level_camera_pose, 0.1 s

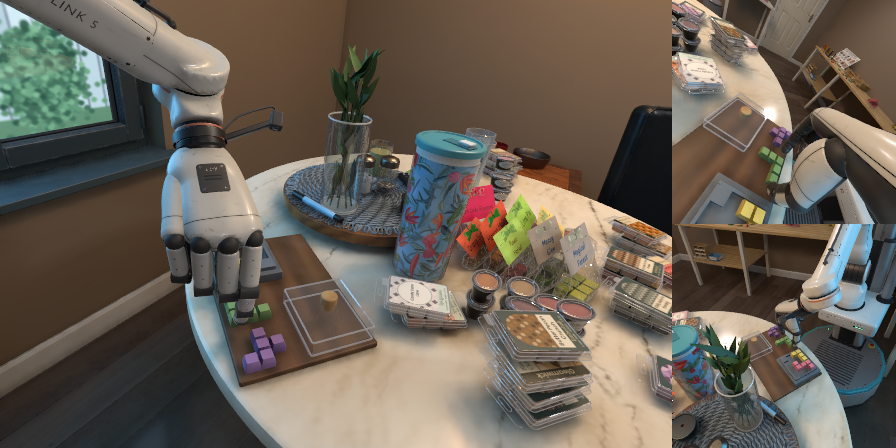R -101 353 415, 0 100 0, 42 0 -91, 37, tips 21 26 176, 21 107 178, 9 62 105, -14 57 94, -30 56 84. Camera 401, 5 49 87, 99 -11 0
R475588354500600500542500409037t500500500i500500500m500500500r500500500l500500500

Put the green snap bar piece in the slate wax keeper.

R475591354500600500542500409037l500500499
